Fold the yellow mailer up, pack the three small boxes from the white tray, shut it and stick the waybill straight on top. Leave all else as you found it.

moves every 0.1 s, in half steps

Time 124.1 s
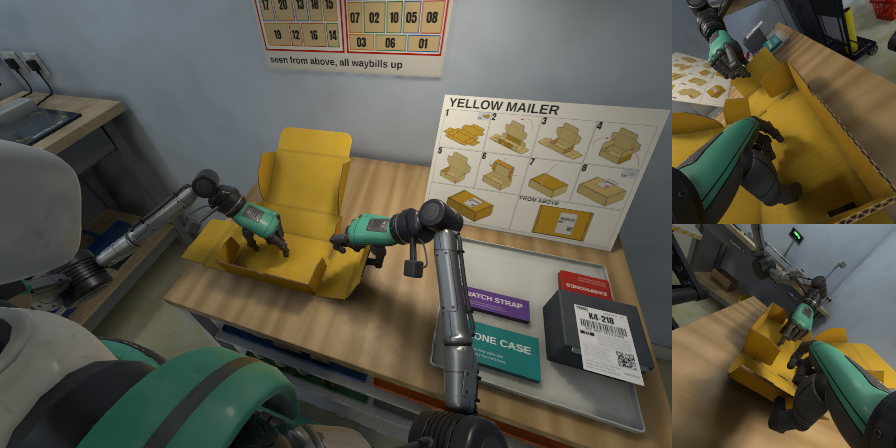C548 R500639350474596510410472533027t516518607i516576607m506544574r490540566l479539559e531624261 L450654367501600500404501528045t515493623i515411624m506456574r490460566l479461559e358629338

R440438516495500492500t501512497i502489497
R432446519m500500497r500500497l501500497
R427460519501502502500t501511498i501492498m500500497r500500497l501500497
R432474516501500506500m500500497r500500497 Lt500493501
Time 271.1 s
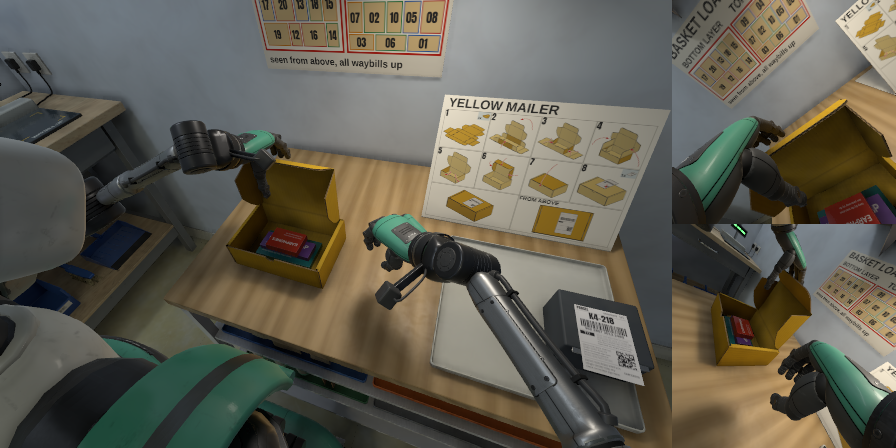C548 R514624339483594530454466582030t515524624i521569625m504569625r487570622l472572610e545573224 L463605381509596525465526410089t515505625i521401626m504402625r488401621l472401605e373599359

L489502471
L487502464494498501500
L486502462488498503500
L488504462486500504500
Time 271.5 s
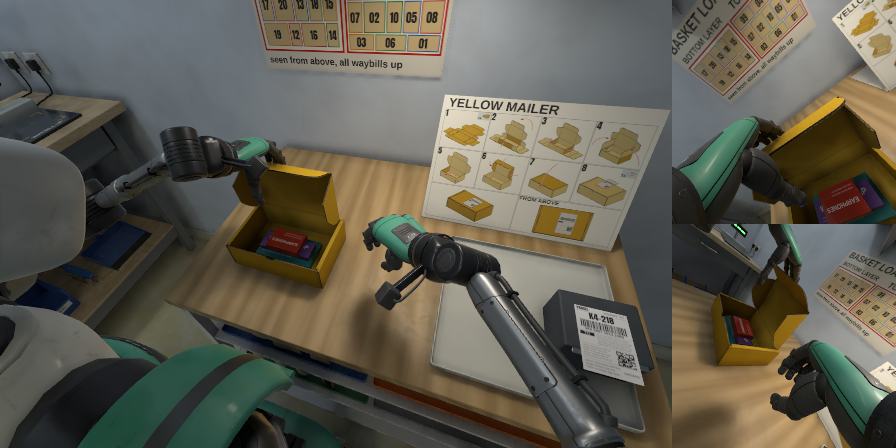C548 R514624339483594530454466582030t515524624i521569625m504569625r487570622l472572610e545573224 L460605374508597521466522409089t515505625i521401626m504402625r488401621l472401605e373600358

L488506462485502507500i500501500
L486508462484500508500e502490503
L486510462481500507500e497478507
L488512465479500508500e494476509
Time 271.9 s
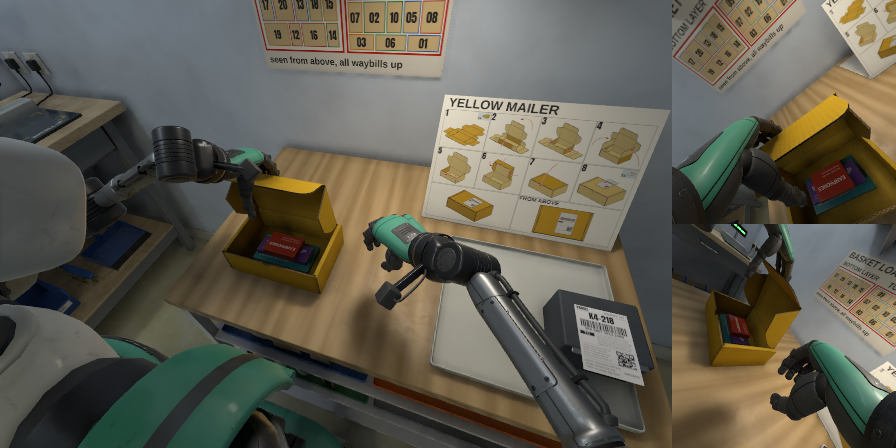C548 R514625339483594530454466582030t515524624i521569625m504569625r487570622l472572610e545573224 L457607366503599510465510407089t515505625i521401625m504401625r488401621l472401605e373598359

L490514469479500508500e495480508
L491514475481500507500e496484505
L492514479481500507500i500502500e497490502
L492514484481500507500e498494501
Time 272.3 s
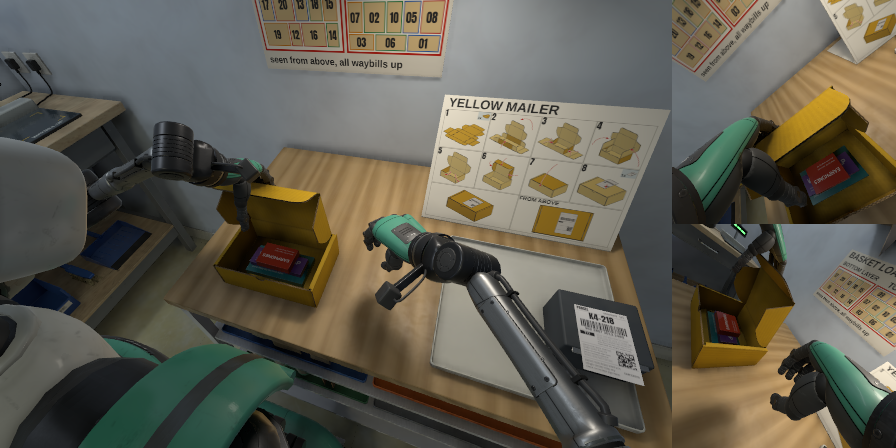C548 R514624339483594530454466582030t515524624i521569625m504569625r487570622l472572610e545573224 L455610360498600496465495407089t515505625i521401625m504401625r488401621l472401605e372595360

L494516487481500507500t500498500i500501500m500503500r500503500l500502501e497494502
L496522490483500506500t500501500i500499500m500505500r500506500l500504502e495490503
L496530490483500506500t500492501i500507501m500503500r500506500l500501500e490488504
L498532497t500483502i500514502m500507500r500503501e488492503
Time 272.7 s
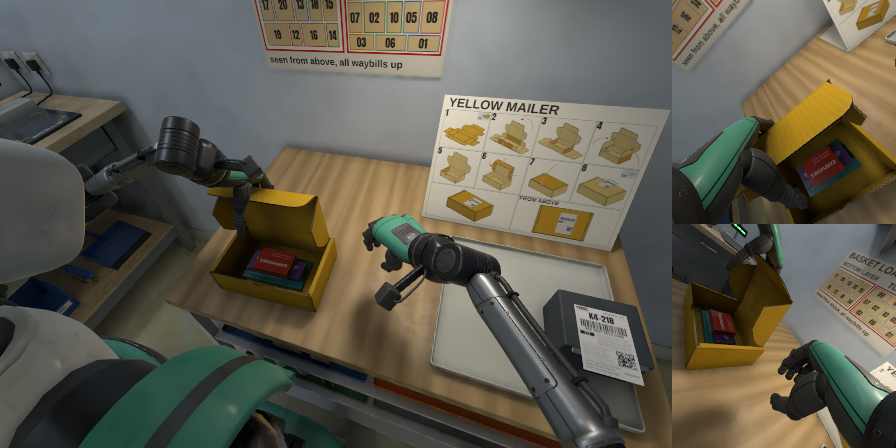C548 R514624339483594530454466582030t515524624i521569625m504569625r487570622l472572610e545573224 L454612357494599486465485408093t515507624i521398624m504400625r487402621l472402606e371592361

L499532503492498503500t500488502i500510502m500505501l500501501e488496500
L503538508494498501500t499495501i500508502m500504501e487500498
L502542511496498500500r500502500l500501501e487502498
L502546511505498497500l500499499e485510498
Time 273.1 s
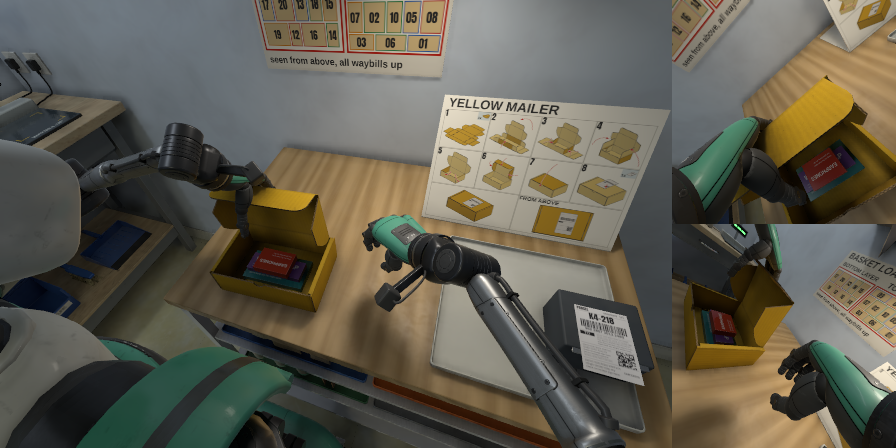C548 R514624339483594530454466582030t515524624i521569625m504569625r487570622l472572610e545573224 L455614359495599489464488407089t515504624i521400625m504401625r487403622l472399604e369589361

L501552509513498494500
L504554510507498496500r500502500
L503554512499498498500
L505550516494498499500
